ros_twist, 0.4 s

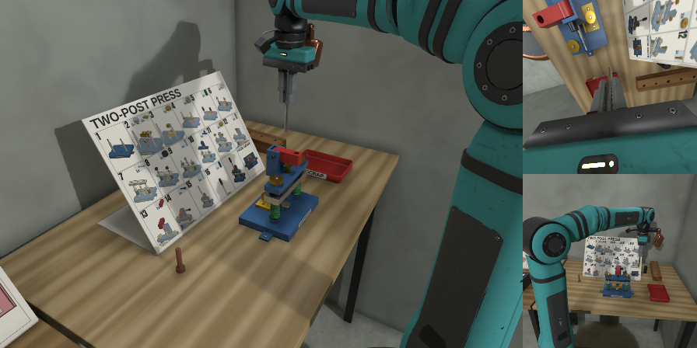R 390 -456 241, 0 0 -100, 95 -33 0, 9. Camera 245 383 530, 20 -84 -51, -97 -24 1

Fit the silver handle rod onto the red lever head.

twist: {linear: {x: -0.077, y: 0.214, z: 0.059}, angular: {x: 0.01, y: 0.01, z: 0.08}}
gripper: {position: 0.000}
